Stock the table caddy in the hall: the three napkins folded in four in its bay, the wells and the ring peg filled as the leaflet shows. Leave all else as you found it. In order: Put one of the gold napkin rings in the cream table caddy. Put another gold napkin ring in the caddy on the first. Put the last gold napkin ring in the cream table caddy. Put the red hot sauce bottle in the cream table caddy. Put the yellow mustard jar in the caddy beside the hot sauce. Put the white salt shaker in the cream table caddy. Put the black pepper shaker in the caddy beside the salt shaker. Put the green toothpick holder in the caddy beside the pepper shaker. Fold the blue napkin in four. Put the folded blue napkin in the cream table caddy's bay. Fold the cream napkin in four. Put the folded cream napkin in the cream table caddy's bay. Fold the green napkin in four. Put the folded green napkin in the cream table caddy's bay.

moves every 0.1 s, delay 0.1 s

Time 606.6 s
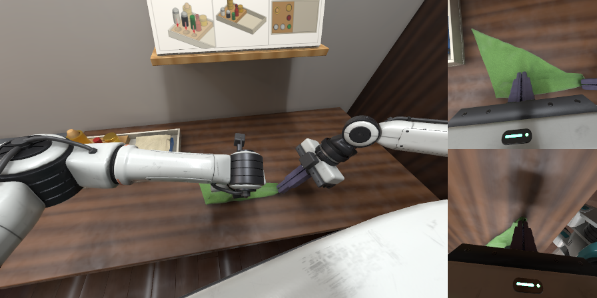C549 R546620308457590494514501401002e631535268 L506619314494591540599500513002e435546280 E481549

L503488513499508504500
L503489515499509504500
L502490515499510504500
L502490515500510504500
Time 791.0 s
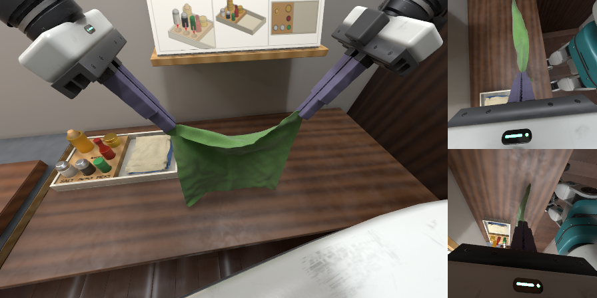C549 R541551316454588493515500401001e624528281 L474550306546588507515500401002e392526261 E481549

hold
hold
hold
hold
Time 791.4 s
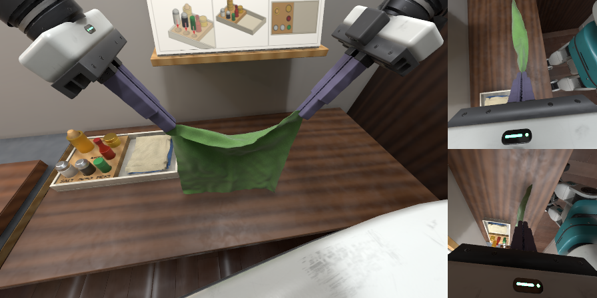C549 R541551316454588493515500401001e624528281 L475550306546588507515500401002e392526261 E481549

hold
hold
hold
hold
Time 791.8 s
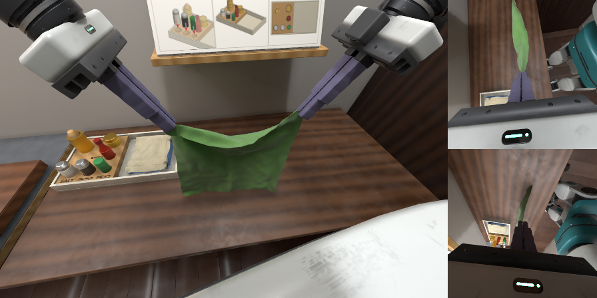C549 R541551316454588493515500401001e624528281 L475550306546588507515500401002e392526261 E481549

hold
hold
hold
hold
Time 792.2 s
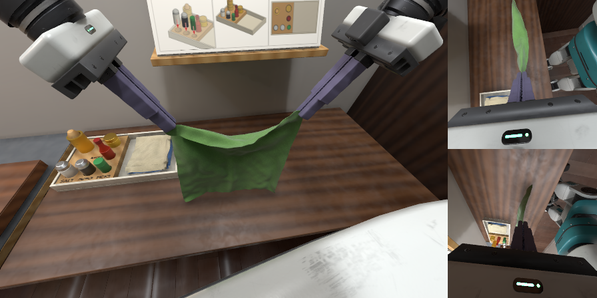C549 R541551316454588493515500401001e624528281 L475550306546588507515500401002e392526261 E481549

hold
hold
hold
hold
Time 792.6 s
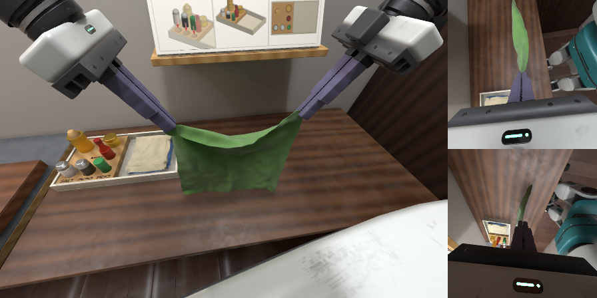C549 R541551316454588493515500401001e624528281 L475550306546588507515500401002e392526261 E481549

hold
hold
hold
hold
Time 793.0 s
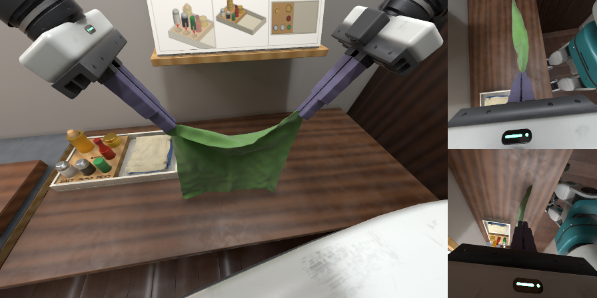C549 R541551316454588493515500401001e624528281 L475550306546588507515500401002e392526261 E481549

hold
hold
R502501502501500500500 L500502501501500500500
R504503504502500500500 L500504502502500500500
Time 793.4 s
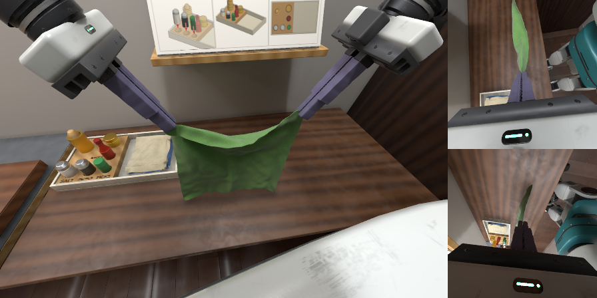C549 R541551316454588493515500401001e624528281 L475550306546588507515500401002e392526261 E481549

R505506506503500500500 L500509505503500501500
R505510509504501500500 L499513508504500501500
R503513512504501500500 L498515511504500501500
R500516514504500500500 L498516513504500501500
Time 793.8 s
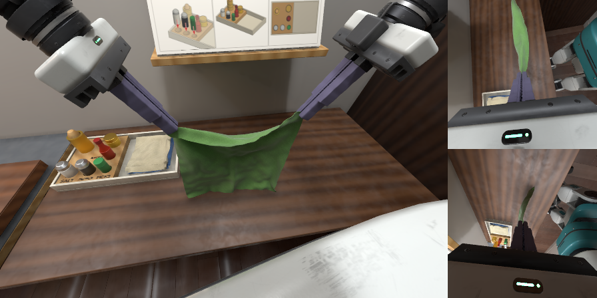C549 R542553319454588497515504401001e626529279 L474553309546588511514504401002e391528260 E481549

R498517515504500500500 L498516514504500501500
R498516515504500500500 L498517515504500502500
R498516515504500500500 L497516516504499502500
R498516516505501500500 L498516516504499502500
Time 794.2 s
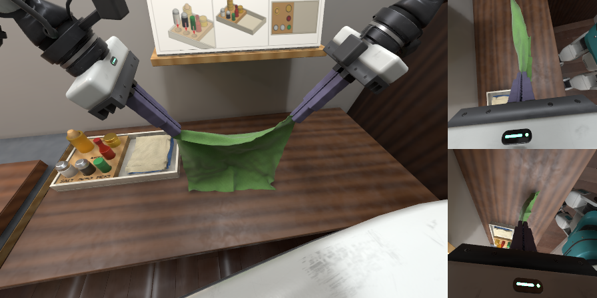C549 R542561325454589502515510402001e626530279 L474561315544589516514511402002e391531260 E481549

R497515516505501499500 L498516516504500501500
R497515516504500499500 L498515516504500501500e501502501
R497515517504500500500 L497515516504500502500e501502502
R498515517505501500500 L497514517504500502500
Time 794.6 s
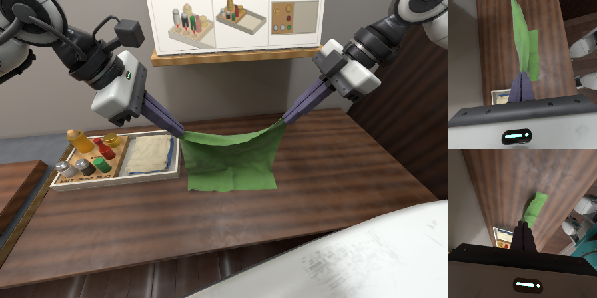C549 R541568332455589508515516402001e625531280 L473568322542588521514516402002e392533261 E481549

R498515516505501500500 L497515516504499501500
R498515516505500500500 L497515516504499501500
R498515516504500500500 L497515516504500502500
R497515516504501500500 L498516516505500502500
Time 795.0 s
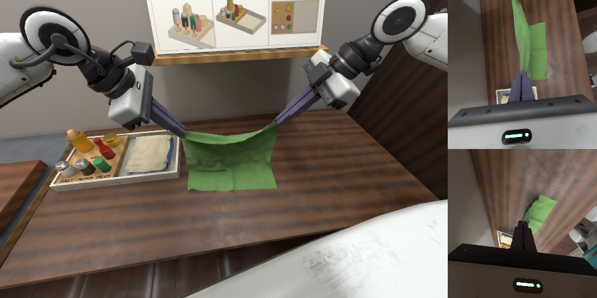C549 R540574339455588514514523404001e625532281 L471574329540588526514522404002e393536262 E481549

R497516516505501500500 L498516517505499501500
R498515516505500500500e497500503 L497515516504500501500
R498515516504500500500e497500503 L497515515504500501500
R498515516505501500500e497501504 L498516516505500501500
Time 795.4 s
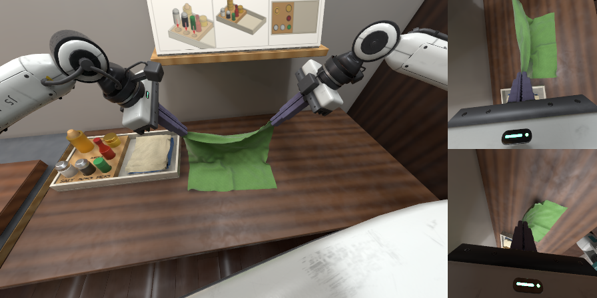C549 R539582347455587519514529405001e624533283 L470582337538587532514529405002e394540263 E481549

R497516516505501500500e498503503 L498516516505500501500
R498516515504500500500e497503505 L498515515504499501500
R499515511503500500500e498502503 L498515511502499502500
R499514505502501499500 L499514505
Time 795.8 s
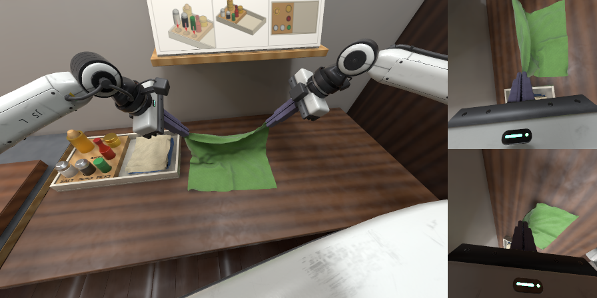C549 R538589354455586525514534407001e622534285 L469588343536585538514535407002e395543263 E481549

R501512495499501498500 L500512496499499501500
R502510487496501498500 L502510487496499501500
R503507481495500498500 L503507481494499501500
R504506478494500498500 L504506478493500500500
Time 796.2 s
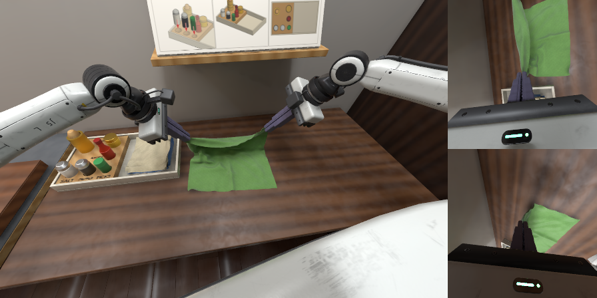C549 R538594352457587524513533407001e622535285 L470594342534587536514533407002e396545264 E481549

R504506478493500498500 L503506478493500500500
R503508479493500498500 L503508478494500500500
R502510479494500498500 L503510479494500500500
R503511480494500497500 L503511480494500501500
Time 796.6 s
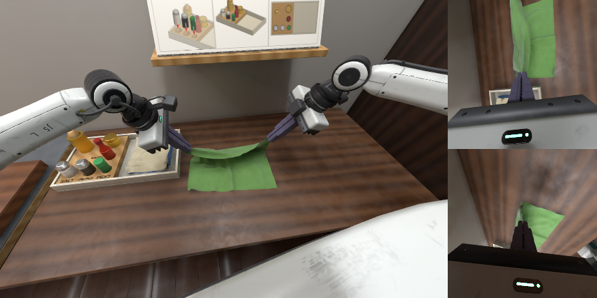C549 R540597343460590516514524404001e624535283 L471597332534590527514524404002e394546262 E481549

R503511482495500497500 L503512482494500501500
R503511484496500498500 L503511484495500501500
R502509488497501499500 L502508488496500501500
R501505492497500499500 L501505492
